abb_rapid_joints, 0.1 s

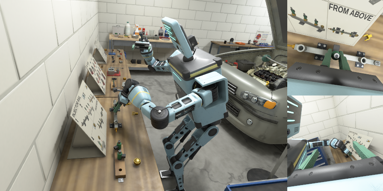R joints 63 61 7 125 -52 62 -17, 382 -231 436, 28 96 -9, 96 -28 -1, 110. L joints 93 20 -71 99 -136 94 68, 580 59 93, 50 -1 -87, -1 -100 0, 23. Torso joints 429. Base. Camera 630 1082 729, -20 -87 -45, -98 18 8
T_ROB_R: MoveAbsJ [63.0,60.8,7.1,124.6,-51.9,62.3,-16.8], vmax, fine, tool0;
T_ROB_R: g_MoveTo 110.0;
T_ROB_L: MoveAbsJ [93.4,20.0,-70.6,98.7,-136.3,93.6,67.8], vmax, fine, tool0;
T_ROB_L: g_MoveTo 22.7;
Set_torso [429.3];
Set_base [0.0,0.0,0.0];

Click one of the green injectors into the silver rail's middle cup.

T_ROB_R: MoveAbsJ [62.9,60.8,7.3,124.7,-51.9,62.3,-16.7], vmax, fine, tool0;
T_ROB_L: MoveAbsJ [93.9,19.9,-70.0,98.4,-135.1,94.3,67.4], vmax, fine, tool0;
T_ROB_L: g_MoveTo 0.3;
Set_base [-0.1,0.1,0.0];
